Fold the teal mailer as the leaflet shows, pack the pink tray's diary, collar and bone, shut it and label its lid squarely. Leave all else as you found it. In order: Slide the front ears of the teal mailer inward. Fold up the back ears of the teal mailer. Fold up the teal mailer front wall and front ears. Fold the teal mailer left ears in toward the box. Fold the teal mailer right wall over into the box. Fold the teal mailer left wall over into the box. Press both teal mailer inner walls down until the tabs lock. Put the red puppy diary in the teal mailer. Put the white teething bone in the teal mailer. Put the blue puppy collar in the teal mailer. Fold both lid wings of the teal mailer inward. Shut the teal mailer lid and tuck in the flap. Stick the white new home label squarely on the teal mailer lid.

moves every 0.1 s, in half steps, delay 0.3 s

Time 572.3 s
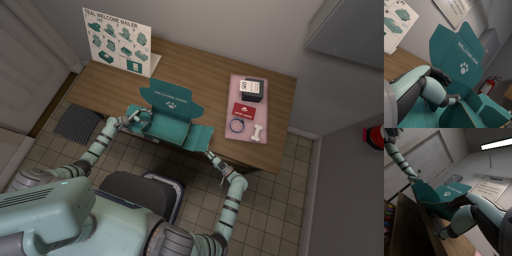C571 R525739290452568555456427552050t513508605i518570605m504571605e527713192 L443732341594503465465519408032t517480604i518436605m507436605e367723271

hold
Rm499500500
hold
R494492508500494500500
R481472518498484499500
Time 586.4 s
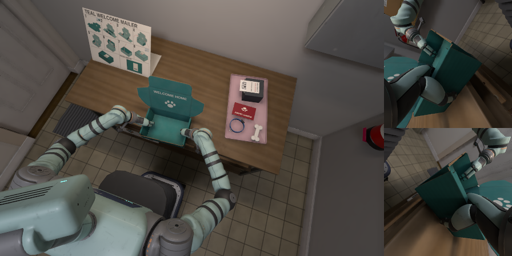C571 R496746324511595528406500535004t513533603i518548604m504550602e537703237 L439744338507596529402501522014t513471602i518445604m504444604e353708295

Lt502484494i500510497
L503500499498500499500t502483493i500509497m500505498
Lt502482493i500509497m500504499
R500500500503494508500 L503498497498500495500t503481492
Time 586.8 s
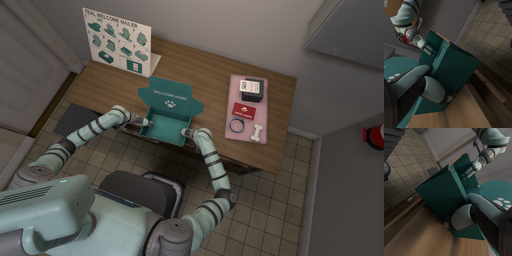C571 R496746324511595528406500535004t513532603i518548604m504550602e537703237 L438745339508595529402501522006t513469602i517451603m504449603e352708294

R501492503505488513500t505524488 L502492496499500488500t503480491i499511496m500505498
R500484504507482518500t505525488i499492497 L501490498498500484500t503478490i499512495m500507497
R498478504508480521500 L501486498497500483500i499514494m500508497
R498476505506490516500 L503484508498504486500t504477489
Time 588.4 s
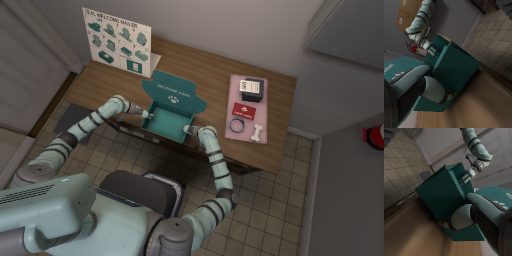C571 R498741327500595533407488534004t514530604i517547603m504547601e538701237 L441740348522594525407513533004t513467602i517451604m503450604e355704300

B516450515
B517447516
B516450515
B514457514
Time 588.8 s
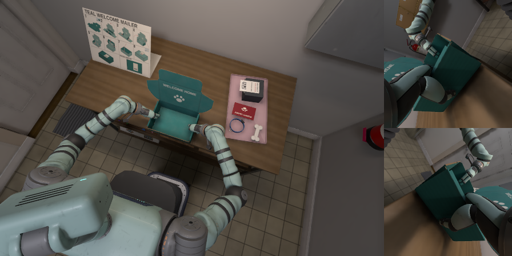C571 R506741329500595532406489532004t514530604i517547603m504548602e550701240 L449740348522594526406514531004t513467603i517451604m504450604e366704298

Rt503528486 B511467510
B506481506
Rt503529485
hold
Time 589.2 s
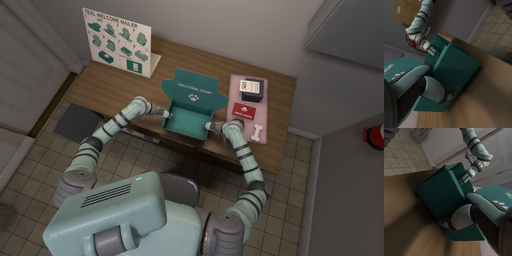C571 R528741332497595532404488527004t514530604i517547603m504548602e572701245 L470740348520594527404513526004t513467603i517451604m504450604e385704295

hold
Lm500510494
Rt504529485m499494497
hold
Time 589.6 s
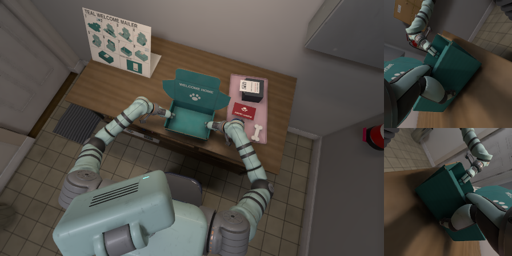C571 R529741333497595533404488526004t513530604i517547603m504548602e576702246 L470740348520594527404513525004t513467603i517451604m504450604e389705294

hold
Rm501495497
hold
hold
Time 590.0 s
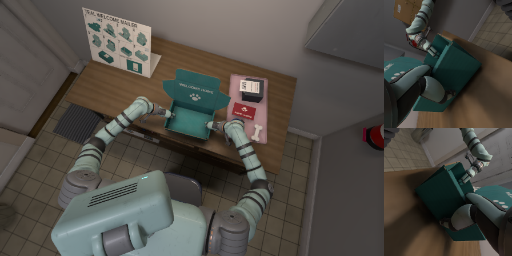C571 R529741333497595532404488526004t513531604i517547603m503548602e576702246 L471740348520594527404513525004t513467603i517451604m505450603e389704294

R496502494502498505500i500495498 L502508495
R498510490503498508500 L504518491499502497500
R497512488 L505520489
R496512489 L503518488
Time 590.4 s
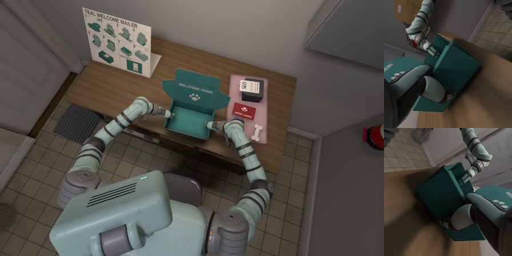C571 R529741333497594533404488526004t513531604i517547603m504548602e576702246 L471740348520594527404513525004t513467603i517451604m505450603e389704294

R494510493 L501518492
R495510496t502528486 L502518495
R495510498i500496499 L502520496t504479490m499511494
R494516499t501522491i500497499m500496498 L501526498t503482491i500511495m499505498
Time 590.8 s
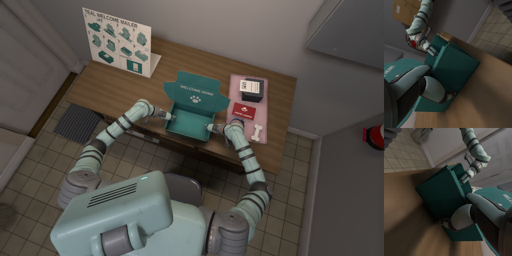C571 R529745331496594532404487527005t515530604i517547603m504548602e576703244 L471744346521594527404514526004t513467603i517451604m505450603e390706292

R496518500t501508498i500499500m500499500 L501528498t501494498i500504499m500502500
R496520500t501500500i500501500m500501500 L501530498501502498500t501500500i500499500m501500500
R496522500t501499500i500502500m500502500 L501532498t501501500i500498500m501499500
R498524499t501499499i500503500m500503500 L500532500t502501500i500497500m501498500
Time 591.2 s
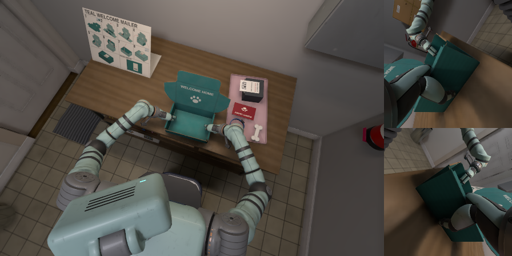C571 R529746330496595532405487527005t514529604i518546603m504547601e575703244 L471745346521594526404514526004t512467602i517452604m503450603e390706292

Rt501500499i500503500m500503500 Lt502499499i500496500m501496500
Rt502500499i500503500m500503500 Lt503499500i500498500m501498500
Ri500501500m500501500
Ri500499500m500498500 L496524505t503498500i500501500m500501500
